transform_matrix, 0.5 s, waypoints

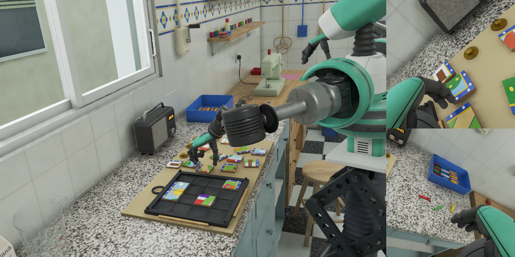R 295 -280 332, 0 -1 -100, 100 0 0, 96, tips 15 -12 123, 21 106 124, 4 106 125, -13 107 122, -28 104 102. L 461 288 52, 0 0 -100, -96 -29 0, 63, tips 15 -8 124, 24 -86 126, 6 -85 125, -10 -41 66, -21 -39 60. Base. Camera -341 1153 638, 66 -67 -36, -73 -68 -8
right matrix: 0.000 1.000 -0.001 0.295 1.000 0.000 -0.005 -0.280 -0.005 -0.001 -1.000 0.332; gripper: 0.096; thumb: 0.015 -0.012 0.123; index: 0.021 0.106 0.124; middle: 0.004 0.106 0.125; ring: -0.013 0.107 0.122; little: -0.028 0.104 0.102
left matrix: 0.290 -0.957 -0.004 0.461 -0.957 -0.290 0.004 0.288 -0.005 0.003 -1.000 0.052; gripper: 0.063; thumb: 0.015 -0.008 0.124; index: 0.024 -0.086 0.126; middle: 0.006 -0.085 0.125; ring: -0.010 -0.041 0.066; little: -0.021 -0.039 0.060
base: 0.000 0.000 0.000

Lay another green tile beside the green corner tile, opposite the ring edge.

left matrix: 0.291 -0.957 0.005 0.461 -0.957 -0.291 -0.004 0.288 0.005 -0.003 -1.000 0.025; middle: 0.006 -0.086 0.125; ring: -0.010 -0.040 0.066
